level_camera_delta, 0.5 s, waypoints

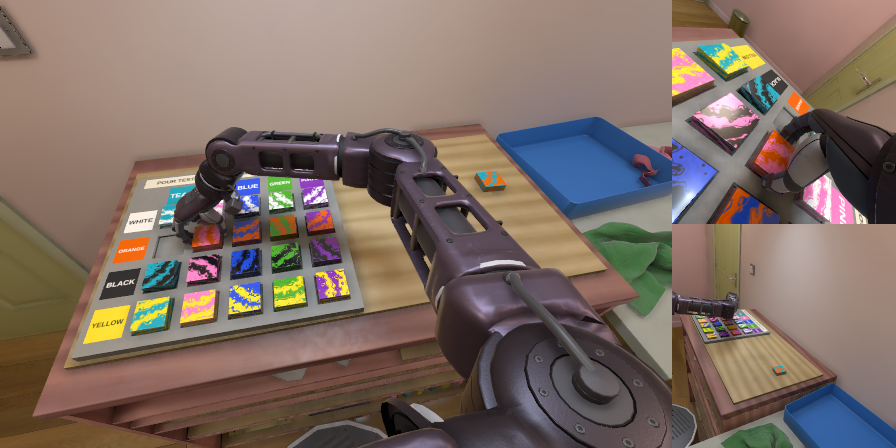R -258 458 361, 0 100 0, -98 0 -19, 47, tips 13 7 104, 20 67 105, 5 67 105, -8 35 47, -18 35 43. Base. Head -31 50. Camera 1377, 0 76 65, 100 0 0

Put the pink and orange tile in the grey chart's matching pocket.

R499503500500500500511t500493500i500508500m500507500r500500500l500500501 B500500500 E500500
